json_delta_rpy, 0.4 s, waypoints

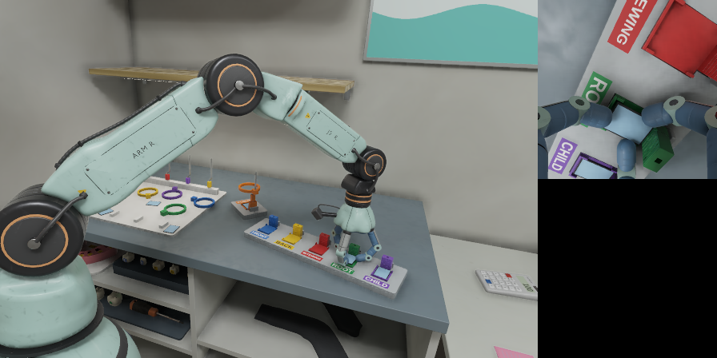R 366 -456 19, -7 0 -100, 95 -30 -7, 31, tips 0 -24 132, 21 11 132, -20 11 132. Base. Camera -365 -470 487, 89 28 -35, 31 -95 4

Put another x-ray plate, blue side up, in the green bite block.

{"arm": {"position": {"x": 0.1, "y": -0.1, "z": -0.4}, "grip": 0.27, "thumb": {"thumb_x": 0.0, "thumb_y": -3.8, "thumb_z": 0.0}, "index": {"index_x": 3.0, "index_y": 2.0, "index_z": 0.0}, "middle": {"middle_x": -2.9, "middle_y": 2.1, "middle_z": 0.0}}, "base": {"forward": 0.5, "left": 0.0, "turn_left": 0.0}}
